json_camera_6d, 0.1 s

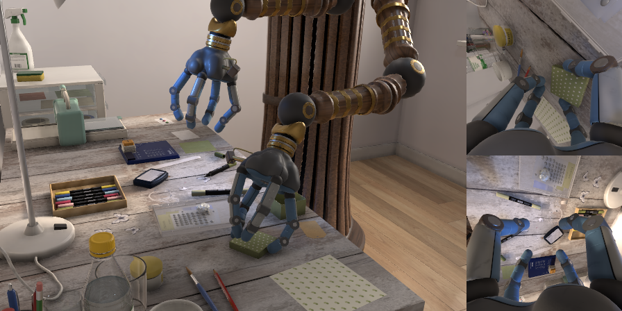R -85 -89 1164, -25 94 22, -93 -30 22, 85, tips 0 -52 179, 52 0 179, 0 52 179, -52 0 179. L 25 154 934, -40 88 -25, -28 14 95, 54, tips 0 62 178, 11 1 180, -1 -12 180, -64 -2 179. Camera 519, 1 -94 -35
{"right": {"position": [-0.085, -0.089, 1.164], "rotation": [-0.269, 0.146, -0.952, -0.929, -0.298, 0.217], "gripper": 0.085, "thumb": [0.000, -0.052, 0.179], "index": [0.052, 0.000, 0.179], "middle": [0.000, 0.052, 0.179], "ring": [-0.052, 0.000, 0.179]}, "left": {"position": [0.025, 0.154, 0.934], "rotation": [-0.873, -0.448, -0.191, -0.281, 0.141, 0.949], "gripper": 0.054, "thumb": [0.000, 0.062, 0.178], "index": [0.011, 0.001, 0.180], "middle": [-0.001, -0.012, 0.180], "ring": [-0.064, -0.002, 0.179]}}

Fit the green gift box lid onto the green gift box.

{"right": {"position": [-0.085, -0.089, 1.164], "rotation": [-0.269, 0.147, -0.952, -0.929, -0.299, 0.217], "gripper": 0.085, "thumb": [0.000, -0.052, 0.179], "index": [0.052, 0.000, 0.179], "middle": [0.000, 0.052, 0.179], "ring": [-0.053, 0.000, 0.179]}, "left": {"position": [0.026, 0.156, 0.936], "rotation": [-0.875, -0.445, -0.189, -0.278, 0.145, 0.950], "gripper": 0.036, "thumb": [0.000, 0.059, 0.178], "index": [0.004, 0.000, 0.175], "middle": [0.000, -0.004, 0.175], "ring": [-0.057, 0.000, 0.178]}}
